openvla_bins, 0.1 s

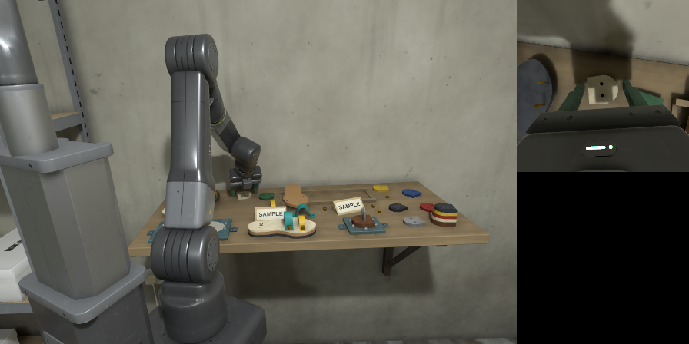R -53 75 1181, -7 63 77, 97 -12 19, 73. Base. Camera 461, -6 -95 -32

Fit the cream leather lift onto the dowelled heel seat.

128 128 128 128 128 128 78 128 128 128
